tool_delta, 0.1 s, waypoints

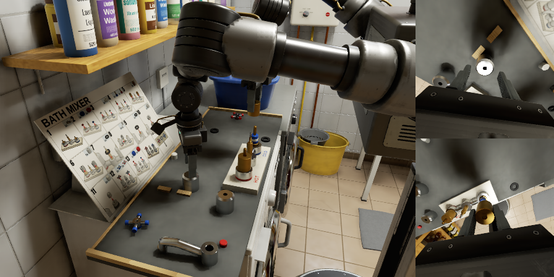R 141 366 907, -1 100 0, 51 0 86, 37. L -51 469 725, 0 100 0, -20 0 98, 61. Base. Camera 1407, 0 47 88, 100 1 0

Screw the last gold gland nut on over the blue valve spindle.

R486490540500499479491 L500500500500501499500 B501500500
